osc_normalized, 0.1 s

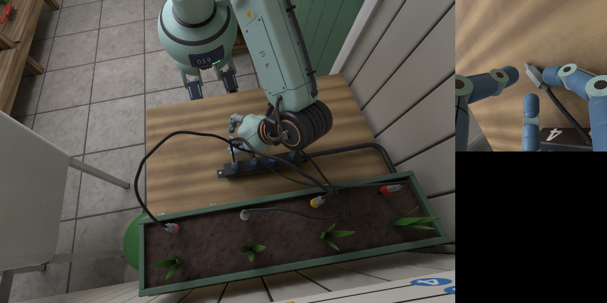R 478 -9 814, -46 -39 -80, 81 19 -55, 27, tips 0 -23 146, 19 11 145, -18 10 146. Base. Camera 747 -68 1353, -40 4 -92, 28 96 -8

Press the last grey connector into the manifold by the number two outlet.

[-0.001, -0.006, -0.013, 0.000, 0.000, 0.000, 0.55, 0.000, 0.000, 0.000, 0.000, 0.000, 0.000, 0.000, 0.000, 0.000, 0.000, 0.000, 0.000]
